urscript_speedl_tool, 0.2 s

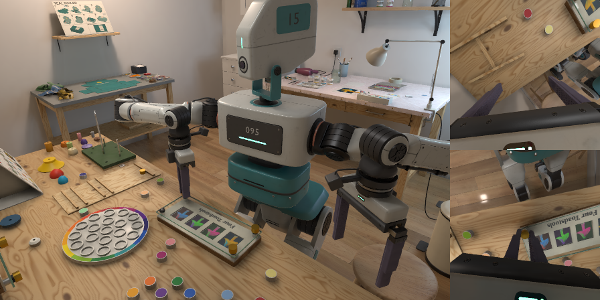R -149 561 870, 0 100 0, 41 0 -91, 21. L 270 491 500, 0 100 1, -31 -1 95, 128. Base. Camera 617, -1 43 90, 100 3 0

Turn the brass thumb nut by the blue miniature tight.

speedl(in_tool([0.000, 0.000, 0.000, 0.00, 0.01, 2.08]), a=5) # right
rq_move(230) # right
speedl(in_tool([0.000, 0.000, 0.000, 0.00, 0.00, 0.00]), a=5) # left
rq_move(0) # left
set_base([0.000, 0.000, 0.00])
